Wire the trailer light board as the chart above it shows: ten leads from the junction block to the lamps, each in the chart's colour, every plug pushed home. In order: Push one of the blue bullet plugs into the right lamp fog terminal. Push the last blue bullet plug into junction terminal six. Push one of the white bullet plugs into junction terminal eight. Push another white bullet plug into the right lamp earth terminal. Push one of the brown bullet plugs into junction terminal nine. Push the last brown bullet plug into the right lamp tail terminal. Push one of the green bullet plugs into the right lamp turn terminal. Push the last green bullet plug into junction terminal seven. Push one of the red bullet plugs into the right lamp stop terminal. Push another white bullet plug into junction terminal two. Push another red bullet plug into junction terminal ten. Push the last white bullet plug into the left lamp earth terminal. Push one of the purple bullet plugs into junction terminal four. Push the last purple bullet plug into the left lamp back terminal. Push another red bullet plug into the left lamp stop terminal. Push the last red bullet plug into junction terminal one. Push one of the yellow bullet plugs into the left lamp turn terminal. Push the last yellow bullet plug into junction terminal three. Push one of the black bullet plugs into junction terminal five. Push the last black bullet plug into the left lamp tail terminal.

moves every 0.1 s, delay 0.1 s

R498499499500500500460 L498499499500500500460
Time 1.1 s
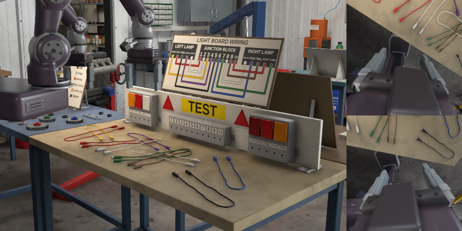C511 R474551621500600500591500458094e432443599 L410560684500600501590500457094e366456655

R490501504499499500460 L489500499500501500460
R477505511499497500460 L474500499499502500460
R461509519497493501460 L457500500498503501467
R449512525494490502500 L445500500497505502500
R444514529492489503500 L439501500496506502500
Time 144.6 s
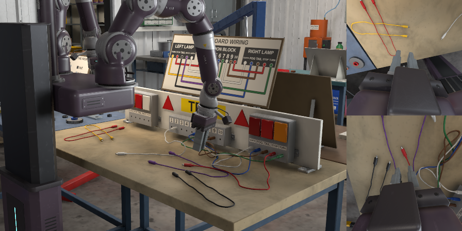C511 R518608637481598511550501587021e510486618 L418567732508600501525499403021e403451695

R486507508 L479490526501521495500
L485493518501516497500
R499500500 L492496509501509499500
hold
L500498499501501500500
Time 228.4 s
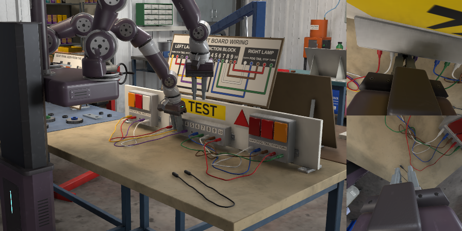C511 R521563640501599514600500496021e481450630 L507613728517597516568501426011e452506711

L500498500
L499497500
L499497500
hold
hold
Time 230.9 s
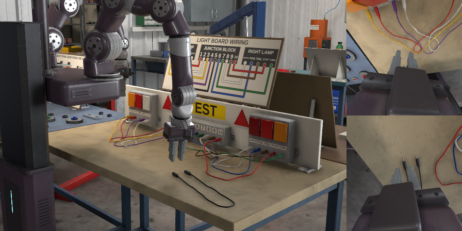C511 R501610616490597522591500542021e493486608 L437578758502600500528500404021e413459735

L444479525500512500500
L445480525501512498500
L445481526501511496500
L445481525501511495500
L447481524501511494500
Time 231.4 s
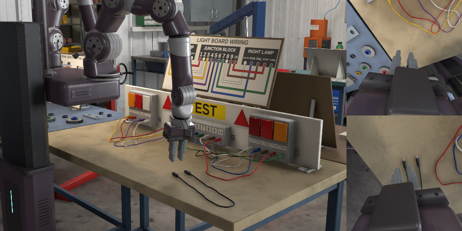C511 R501610616490597522591500542021e493486608 L411569770507600500509499400021e395452738

L457485520501509494500
L470489514501506496500
R500500500 L484494507500504499500
hold
hold
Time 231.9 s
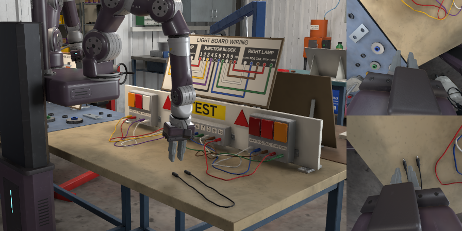C511 R501610616490597522591500542021e493486608 L395563778515599499496500400021e381450738

hold
R500510499500499500500
R501521498
R501527498500499500500
R501526499
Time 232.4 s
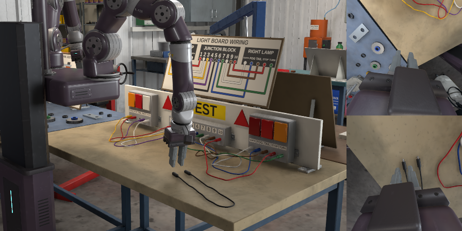C511 R502616615489597522590500543021e495491607 L395563778514599499496500400021e381450738

R500520499
R499514499
R499508500
R499504500
R500502500
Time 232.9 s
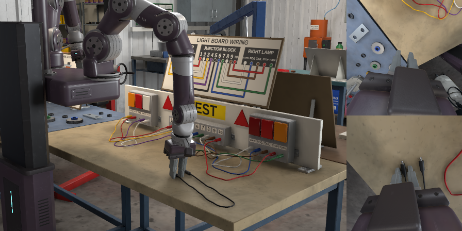C511 R502625615489597522590500543021e497500606 L395563778514599499496500400021e381450738

hold
R500502500500500500479
hold
hold
hold
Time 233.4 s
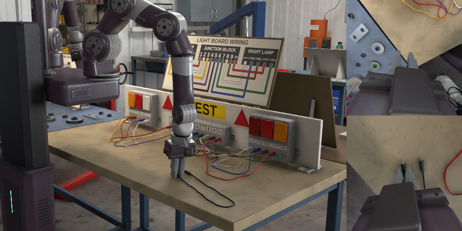C511 R502625615490597521590500543011e496500606 L395563778514599499496500400021e381450738

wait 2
R501487504e493489507
R503472510500501501500e489476514 Le500499500
R507461522497504503500e495465526 Le500500499
R509457534495507505500
R512460543493509505500
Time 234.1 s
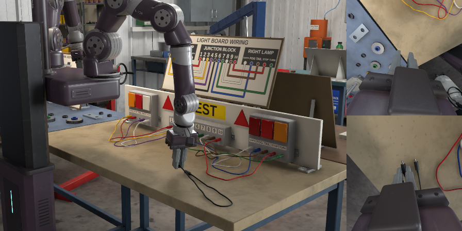C511 R504615620489597519591502541011e494492613 L395563778514599500496500400021e381450738

R513465548492511504500
R513471551492513502500
R513475551493514500500
R512479552494515498500
R510482552494517496500
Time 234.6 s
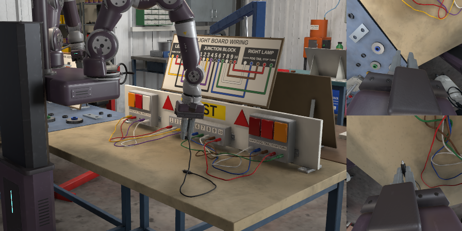C511 R511598644487599506597511519011e495476636 L395563778514599499496500400021e381450738

R508485553496519494500
R507489553498521493500
R504494553500523492500
R501499553502524492500
R498505552505525492500
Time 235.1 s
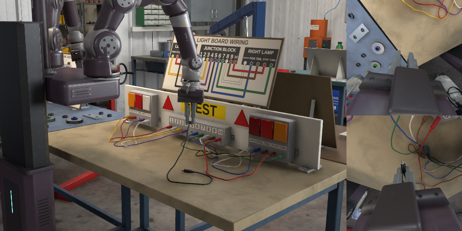C511 R515592672499600501599501483011e489472656 L395563778514599499496500400021e381450738

R495511551507525493500
R491518549509524494500
R489523547510522496500
R489530544511521497500
R492535541510519498500
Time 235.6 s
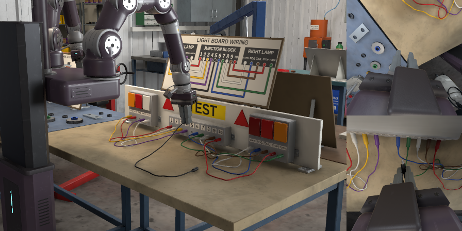C511 R512600698513599508582494443011e483480671 L395563778514599499496500400021e381450738

R497532531508513499500
R501524519505507499500
R502513508503503499500
hold
R500499499
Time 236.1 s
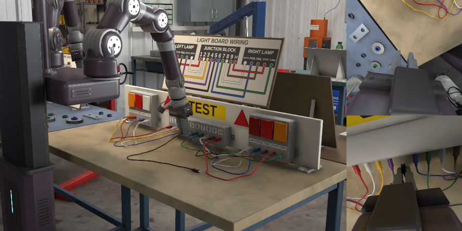C511 R511614713518597515568499427011e481496678 L395563778514599499496500400021e381450738

hold
hold
hold
hold
hold
hold
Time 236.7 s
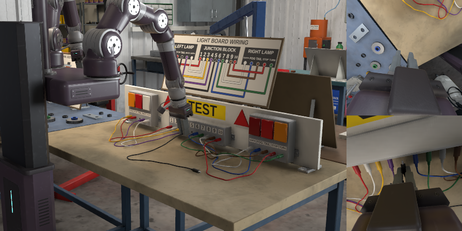C511 R511614713518597516568500427011e481496678 L395563778514599499496500400021e381450738

R503499502
R507499505
R507499505
R506499504
R507498505
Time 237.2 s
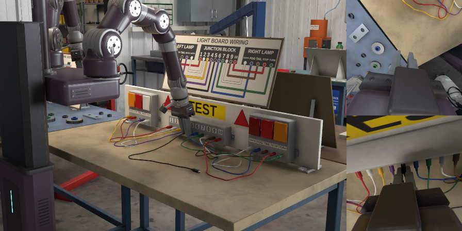C511 R514614715518597516568499427011e483497679 L395563778514599499496500400021e381450738

R508497507501500500500
R510496509
R512495510
R512497510
R510500508
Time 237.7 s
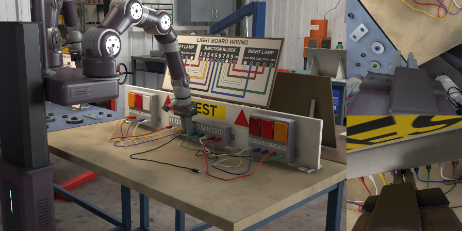C511 R516614716515598514568500427011e485498681 L395563778514599499496500400021e381450738

R509501507
R508502507
R505500503
R501498500
R500497499
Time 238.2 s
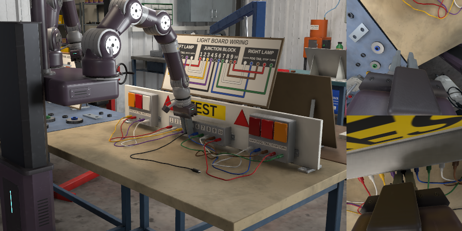C511 R516614716517597516568500427011e484498680 L395563778514599499496500400021e381450738

hold
hold
hold
R500497500501500500513
hold
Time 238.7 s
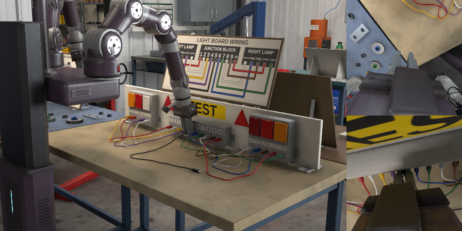C511 R516614716517597516568500427014e484498680 L395563778514599499496500400021e381450738

hold
hold
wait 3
R500500498
hold
R501499498
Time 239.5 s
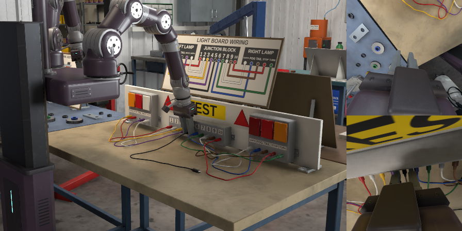C511 R516614716517597516568501427024e484497680 L395563778514599499496500400021e381450738

R500499498
hold
hold
R497487491500500499497
R495475480
